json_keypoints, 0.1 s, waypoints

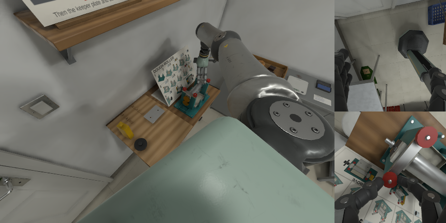R 561 -654 176, 0 -1 -100, -82 57 0, 19, tips 0 -20 144, 23 103 128, 0 17 147, -23 103 129. L 294 468 577, 0 -2 -100, 0 -100 2, 126, tips 0 76 145, 23 -74 147, 0 -74 147, -23 -74 147. Base. Head -36 56. Camera 112 -42 767, 45 -32 -83, -59 -81 0
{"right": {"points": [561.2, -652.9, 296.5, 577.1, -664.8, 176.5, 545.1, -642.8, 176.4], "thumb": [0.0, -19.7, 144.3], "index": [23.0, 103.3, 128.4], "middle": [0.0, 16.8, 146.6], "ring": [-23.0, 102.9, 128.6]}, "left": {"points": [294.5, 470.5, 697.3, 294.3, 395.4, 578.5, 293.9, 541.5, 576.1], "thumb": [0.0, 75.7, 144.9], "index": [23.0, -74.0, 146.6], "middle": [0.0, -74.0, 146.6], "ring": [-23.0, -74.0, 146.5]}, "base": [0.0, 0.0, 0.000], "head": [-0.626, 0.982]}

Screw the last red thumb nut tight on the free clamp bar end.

{"right": {"points": [561.7, -653.0, 297.9, 572.5, -661.7, 178.0, 551.7, -647.1, 177.8], "thumb": [0.0, -20.1, 144.2], "index": [23.0, 104.2, 128.3], "middle": [0.0, 16.6, 147.3], "ring": [-23.0, 103.2, 128.3]}, "left": {"points": [292.8, 471.2, 697.4, 293.8, 395.3, 579.2, 293.3, 541.3, 575.7]}, "head": [-0.623, 0.981]}
